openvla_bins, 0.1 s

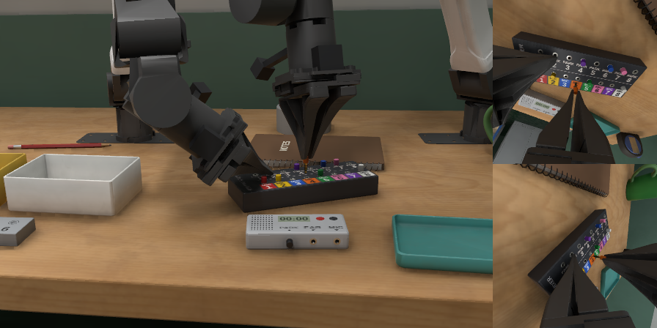R 25 6 734, 79 55 28, 60 -78 -18, 0. L 74 -18 710, 10 99 4, 95 -10 29, 5. Camera 263, -2 -95 -30

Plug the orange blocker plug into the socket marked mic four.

128 128 128 128 128 128 0 128 129 129 129 131 128 0
